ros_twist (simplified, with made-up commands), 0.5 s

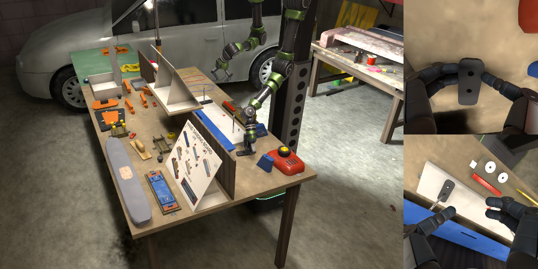R 332 -152 182, 0 0 -100, -64 77 0, 48, tips 0 -33 130, 12 32 131, -12 32 131. L 427 415 -22, 1 4 -100, 21 98 4, 34, tips 0 25 127, 12 -26 130, -12 -26 130. Base. Camera 1313 1790 1154, -33 -77 -54, -92 40 -1

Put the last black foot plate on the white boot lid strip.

right_twist: {linear: {x: 0.001, y: 0.000, z: 0.000}, angular: {x: 0.00, y: 0.00, z: 0.00}}
right_gripper: {position: 0.048}
right_thumb: {thumb_x: 0.000, thumb_y: 0.000, thumb_z: 0.000}
right_index: {index_x: 0.000, index_y: 0.000, index_z: 0.000}
right_middle: {middle_x: 0.000, middle_y: 0.000, middle_z: 0.000}
left_twist: {linear: {x: -0.001, y: 0.001, z: 0.048}, angular: {x: 0.00, y: 0.00, z: 0.00}}
left_gripper: {position: 0.016}
left_thumb: {thumb_x: 0.000, thumb_y: -0.003, thumb_z: 0.001}
left_index: {index_x: 0.000, index_y: 0.000, index_z: 0.000}
left_middle: {middle_x: 0.000, middle_y: 0.000, middle_z: 0.000}
cmd_vel: {linear: {x: 0.000, y: 0.000}, angular: {z: 0.000}}
